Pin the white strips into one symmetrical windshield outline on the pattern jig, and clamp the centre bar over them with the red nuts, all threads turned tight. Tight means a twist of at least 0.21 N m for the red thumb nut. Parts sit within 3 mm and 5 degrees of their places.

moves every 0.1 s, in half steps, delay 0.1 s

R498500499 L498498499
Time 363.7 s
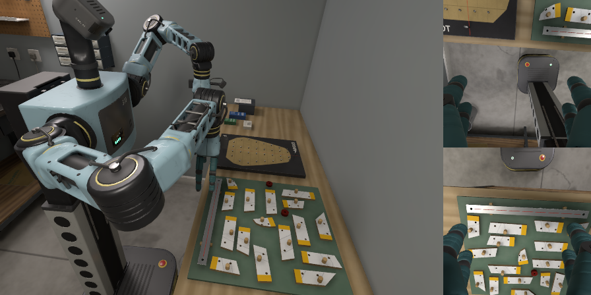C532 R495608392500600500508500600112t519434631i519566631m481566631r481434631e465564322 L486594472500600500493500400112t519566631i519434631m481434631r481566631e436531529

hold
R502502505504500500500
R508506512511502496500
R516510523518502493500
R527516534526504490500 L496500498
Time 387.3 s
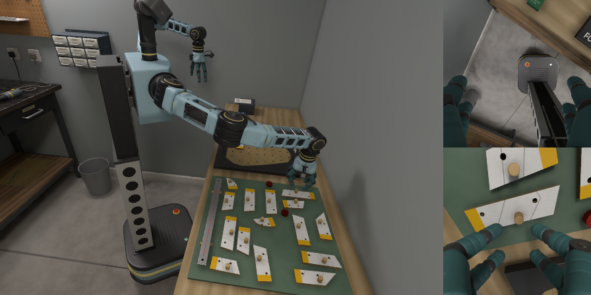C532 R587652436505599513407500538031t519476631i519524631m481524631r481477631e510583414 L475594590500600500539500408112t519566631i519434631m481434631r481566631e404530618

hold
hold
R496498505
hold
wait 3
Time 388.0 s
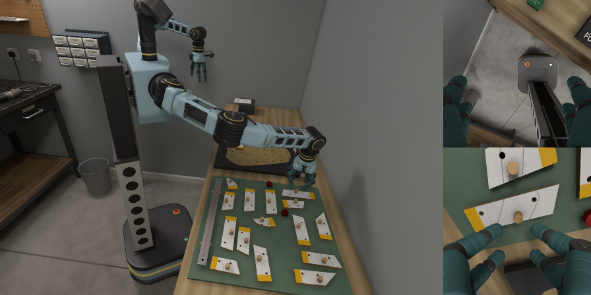C532 R587652436505599513407500538031t519476631i519524631m481524631r481477631e510583414 L475594590500600500539500408112t519566631i519434631m481434631r481566631e404530618

R496510500t500505500i500496500m500495500r500504500
R495522498
R493528497t500505500m500495500r500504500
R494526499t500505500i500496500m500495500r500504500
R496518500t500505500i500496500m500495500r500504500
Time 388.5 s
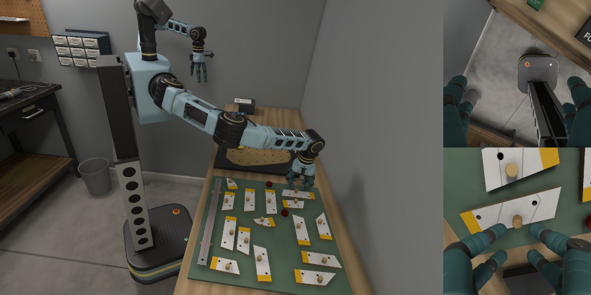C532 R586655436505599513407500538023t519481631i519520631m481519631r481480631e510584414 L475594590500600500539500408112t519566631i519434631m481434631r481566631e404530618

R497512501t500505500m500495500r500504500
Rt500505500i500496500m500495500r500504500
Rt500505500i500496500m500495500r500504500
Rt500505500m500495500r500504500
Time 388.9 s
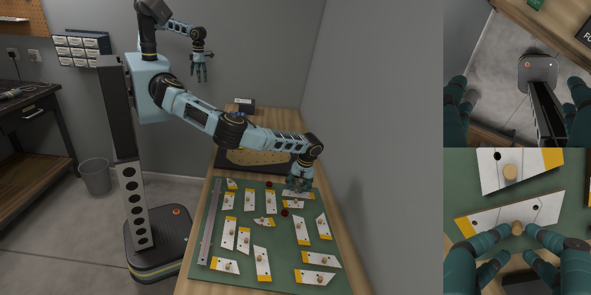C532 R586658436505599513407500538014t519487631i519516631m481514631r481484631e510585414 L475594590500600500539500408112t519566631i519434631m481434631r481566631e404530618

Rt500501500i500499501m500495500r500504501
Ri500501500m500495500r500504500
Rm500495500r500505500
Rm500496500r500505500
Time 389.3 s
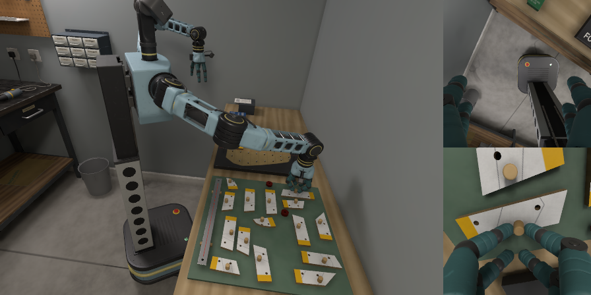C532 R586658436505599513407500538011t519488632i519516631m481508631r481489631e510585414 L475594590500600500539500408112t519566631i519434631m481434631r481566631e404530618

Rm500497500r500505500
Rt500502500i500499500m500499500r500501500
Rt500504498i500494498m500495497r500504497
hold
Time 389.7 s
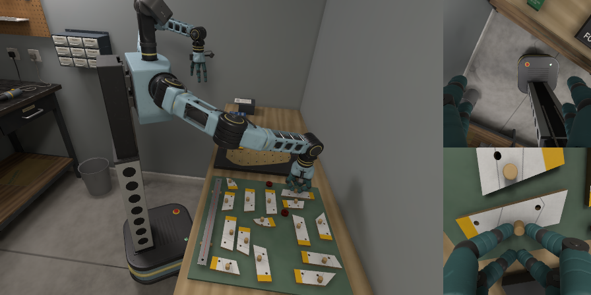C532 R586658436505599513407500538011t519489632i519516631m481506632r481492632e510585414 L475594590500600500539500408112t519566631i519434631m481434631r481566631e404530618

Rt500504498i500494498m500494497r500505497
Rm500495498r500505498
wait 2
R497496501
R497492501
R497486501
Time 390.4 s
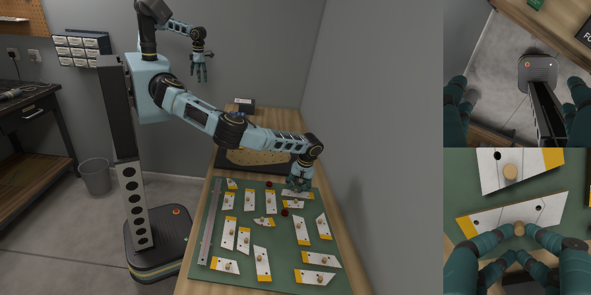C532 R586658436505599513407500538009t519490631i519515631m481505631r481492630e510585414 L475594590500600500539500408112t519566631i519434631m481434631r481566631e404530618

R497476501
R497466501
R497452501
R497444501
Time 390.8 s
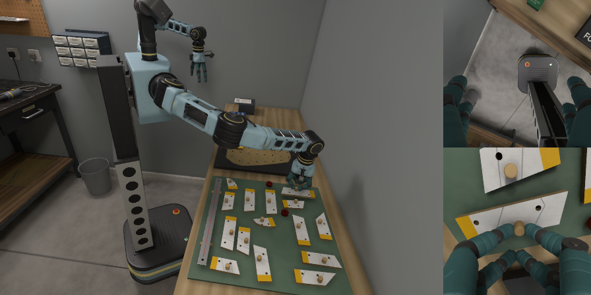C532 R586654436505599513407500538009t519490631i519515631m481505631r481492630e510583413 L475594590500600500539500408112t519566631i519434631m481434631r481566631e404530618

R496450498
R495462502
R486464511500492500500
R471460526500482500500
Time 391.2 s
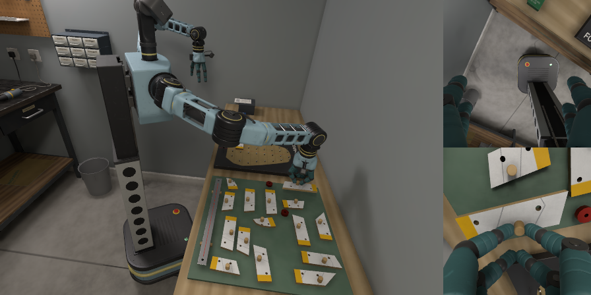C532 R586647436505599513407500538009t519490631i519515631m481505631r481492630e509581412 L475594590500600500539500408112t519566631i519434631m481434631r481566631e404530618

R448466547500464500500
R428480569500450500500
R404492587499434502500
R389498602501422503500
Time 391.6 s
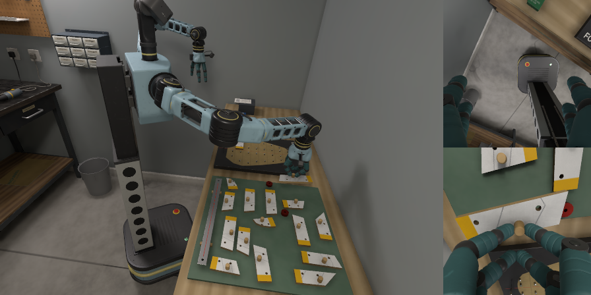C532 R578642444503599514402501517009t519490631i519515631m481505631r481492630e505579407 L475594590500600500539500408112t519566631i519434631m481434631r481566631e404530618

R379498610501414503500
R373500612501410503500
R372500611501410503500
R372500610501410503500
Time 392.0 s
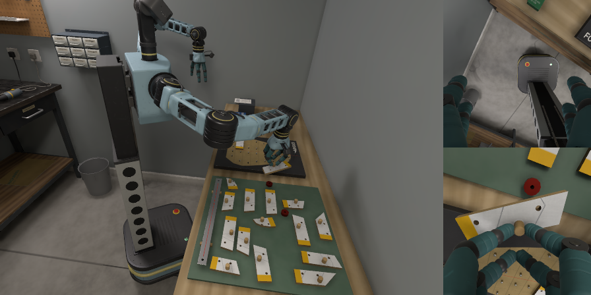C532 R558642462496599513405500469009t519490631i519515631m481505631r481492630e502579405 L475594590500600500539500408112t519566631i519434631m481434631r481566631e404530618

R375500609501410503500e523504521
R378500606501410503500
R390498595501418503500
R402502581501428503500
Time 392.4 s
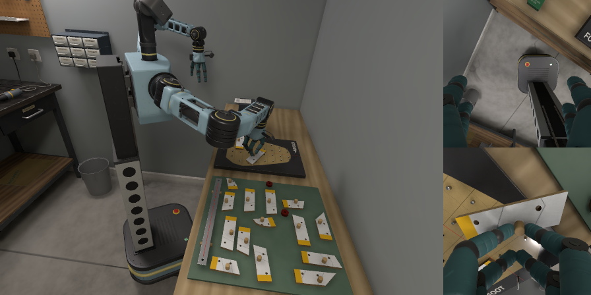C532 R540642478491599509428500430009t519490631i519515631m481505631r481492630e505580408 L475594590500600500539500408112t519566631i519434631m481434631r481566631e404530618

R426518563501446503500
R445534545501460503500
R469534526
R484524511
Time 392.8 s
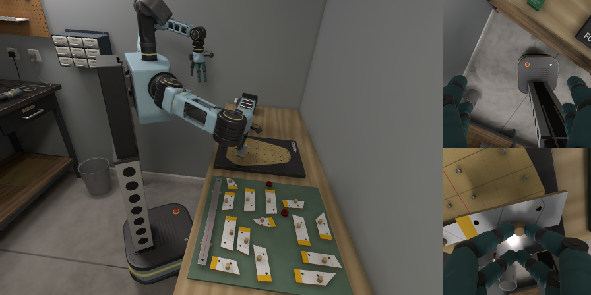C532 R525645491487599505459499409009t519490631i519515631m481505631r481492630e511583415 L475594590500600500539500408112t519566631i519434631m481434631r481566631e404531618

hold
hold
hold
hold
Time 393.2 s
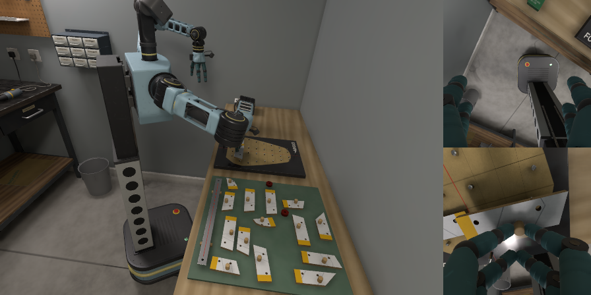C532 R524647491486599505461499408009t519490631i519515631m481505631r481492630e511584415 L475594590500600500539500408112t519566631i519434631m481434631r481566631e404531618

hold
hold
R498500499500498500500
hold
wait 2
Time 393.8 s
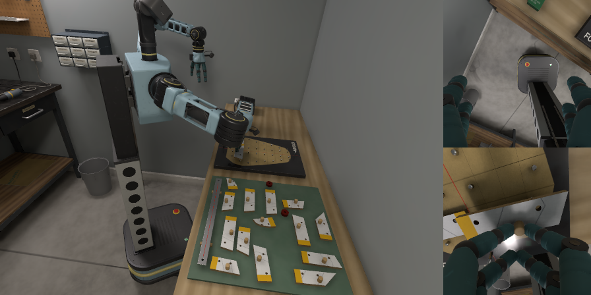C532 R524647491486599505462499407009t519490631i519515631m481505631r481492630e511584415 L475594590500600500539500408112t519566631i519434631m481434631r481566631e404531618

R497512501499498497500
R497522503498494495500
R497526503
R497522501497496497500
R498518499
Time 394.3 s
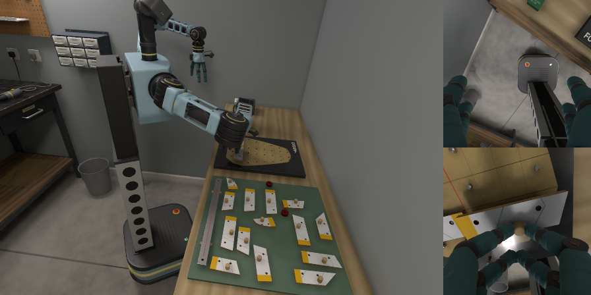C532 R524650492488599504464499407009t519490631i519515631m481505631r481492630e512585416 L475594590500600500539500408112t519566631i519434631m481434631r481566631e404531618

R498514499
R498512499
R498512499
R498512499
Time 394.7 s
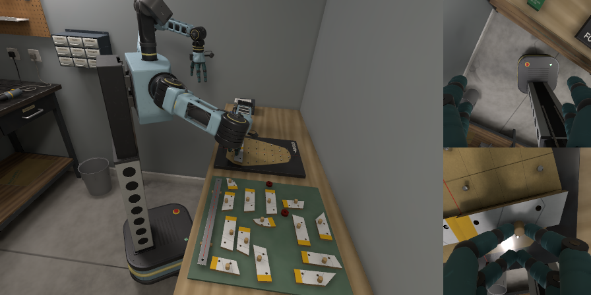C532 R524654492488599503465498406009t519490631i519515631m481505631r481492630e512586417 L475594590500600500539500408112t519566631i519434631m481434631r481566631e404531618

R498510499
R498506499
hold
hold
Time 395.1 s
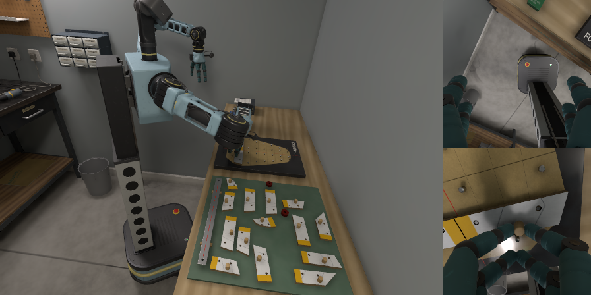C532 R524655492489599503465499406009t519490631i519515631m481505631r481492630e512587417 L475594590500600500539500408112t519566631i519434631m481434631r481566631e404531618

Rt500502500i500495499m500496499r500504499
R498496499t500501500i500498500m500499500r500501500
R498490499t500499500i500501500m500501500r500499500
R498480499t500497500i500503500m500503500r500497500
R498462499t500495500i500505500m500505500r500495500
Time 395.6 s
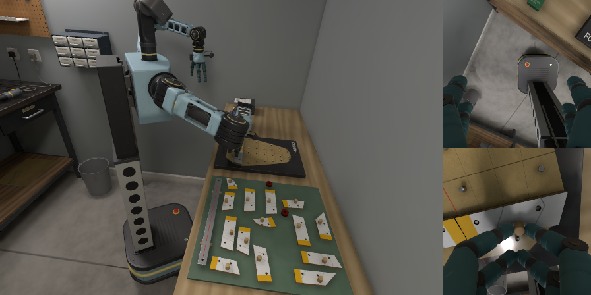C532 R524654492489599503465499406011t519489631i519516631m481506631r481491631e512587417 L475594590500600500539500408112t519566631i519434631m481434631r481566631e404531618

R497450501t500487500i500513500m500517500r500486500
R498454499t500489500i500508500
R499464497i500503500r500490500
R502468486500506500500
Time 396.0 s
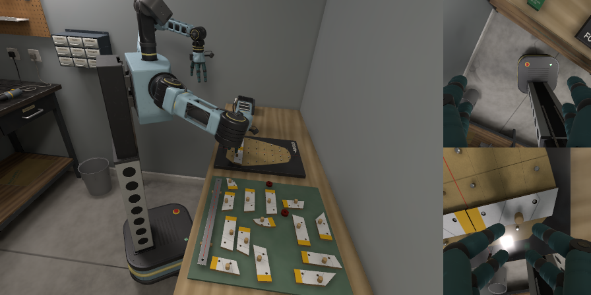C532 R524647492489599503465499406033t519477631i519526631m481521631r481479631e512584416 L475594590500600500539500408112t519566631i519434631m481434631r481566631e404531618

R509466469500510500500
R520472445502518501500
R529484421501526503500
R540494395501534503500
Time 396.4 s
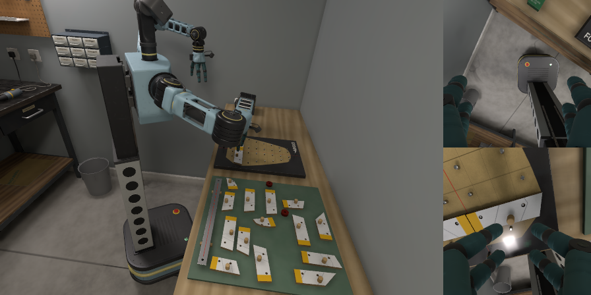C532 R527642484489599505456499410032t519476631i519524631m481523631r481477631e507581410 L475594590500600500539500408112t519566631i519434631m481434631r481566631e404531618

R548498377500540500500
R553498366500544500500
R553500362500546500500
R553498362500546500500
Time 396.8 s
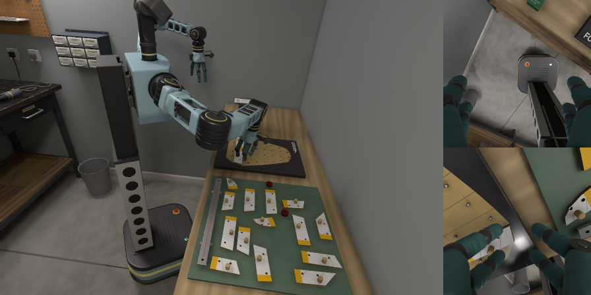C532 R536642463489599508436500424032t519476631i519524631m481523631r481477631e494577399 L475594590500600500539500408112t519566631i519434631m481434631r481566631e404531618

R553498362500546500500
R554498360500546500500
R555502362498546499500
R550522373498542499500
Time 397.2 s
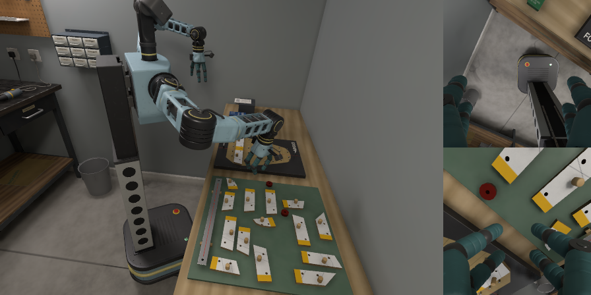C532 R546642439492599512417500444032t519476631i519524631m481523631r481477631e485573394 L475594590500600500539500408112t519566631i519434631m481434631r481566631e404531618

R543544390498536499500
R531556415498528499500
R522552442499520497500
R512534468
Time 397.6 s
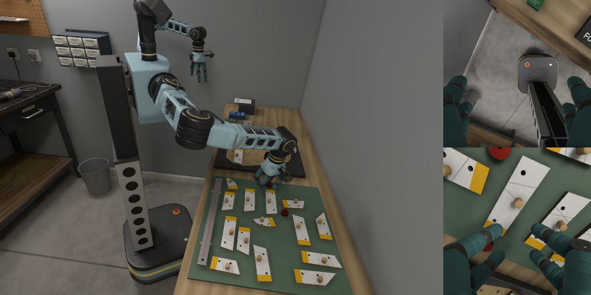C532 R552650423494599513408499460032t519476631i519524631m481523631r481477631e485573394 L475594590500600500539500408112t519566631i519434631m481434631r481566631e404531618

hold
hold
R497500501
hold
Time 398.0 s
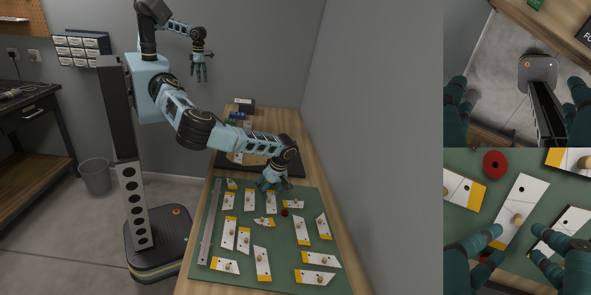C532 R553652421495599513408500462032t519476631i519524631m481523631r481477631e486574394 L475594590500600500539500408112t519566631i519434631m481434631r481566631e404531618

hold
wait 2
R498498504
hold
hold
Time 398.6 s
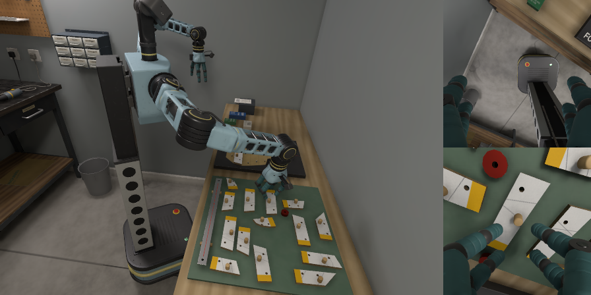C532 R553652421495599513408500462032t519476631i519524631m481523631r481477631e486574394 L475594590500600500539500408112t519566631i519434631m481434631r481566631e404531618

hold
hold
R496510500t500505500i500495500m500495500r500505500
R492522499
R492528499t500505500i500495500m500495500r500505500
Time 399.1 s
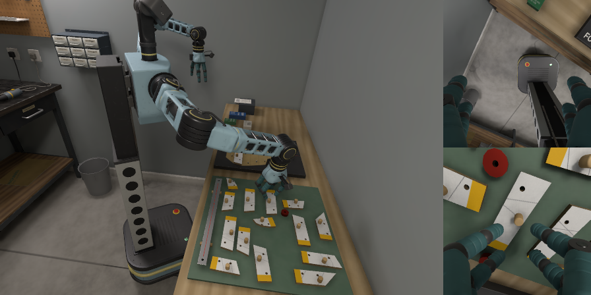C532 R553653421495599513408500462028t519478631i519522631m481521631r481478631e486574394 L475594590500600500539500408112t519566631i519434631m481434631r481566631e404531618

R494526499t500505500i500495500m500495500r500505500
R497520501t500505500i500495500m500495500r500505500
R497512501t500505500i500495500m500495500r500505500
Rt500505500i500495500m500495500r500505500
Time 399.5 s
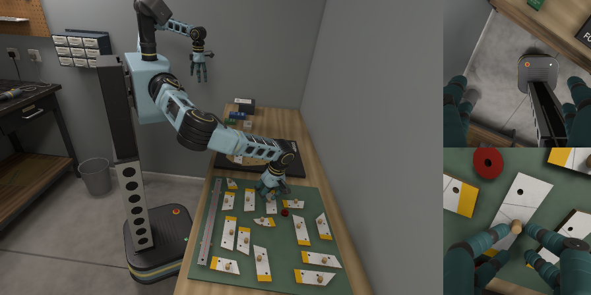C532 R552658421495599513408500462014t519485631i519516631m481515631r481485631e487575395 L475594590500600500539500408112t519566631i519434631m481434631r481566631e404531618

R497500501t500505500i500495500m500495500r500505500
Rt500503500i500495500m500495500r500505500
Rt500499500i500500499m500495500r500505500
Rt500499499i500500499m500495500r500505500
